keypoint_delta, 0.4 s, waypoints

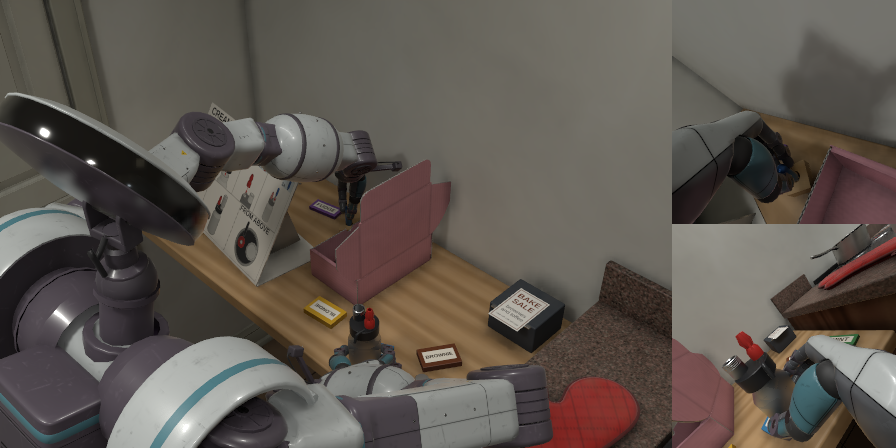R 18 1230 1182, 10 38 92, 99 0 -11, 59, tips 21 16 153, 29 96 155, 6 96 154. L -8 1225 1673, -9 99 -7, 18 -5 -98, 9, tips 22 -42 153, 33 -71 155, 9 -72 154. Base. Camera 1299, -2 60 80, 100 3 0

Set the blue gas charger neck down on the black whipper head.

R500500500515500498486499501t502535493i500478496m500489498 L500497500498500509502500491t501493499i499504499m500503499 B500500500
